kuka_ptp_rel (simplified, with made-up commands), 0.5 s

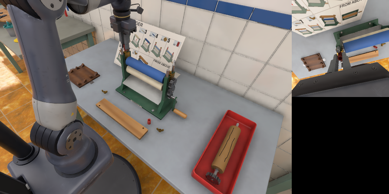R joints -17 23 70 0 86 17, 492 134 259, 0 0 -100, 0 -100 0, 15. Torso joints 393. Camera 42 -352 607, 54 43 -73, 63 -77 2

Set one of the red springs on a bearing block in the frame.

PTP_REL {A1 0.03, A2 0.24, A3 1.31, A4 0.00, A5 -1.55, A6 -0.02}
GRIP(0.2)
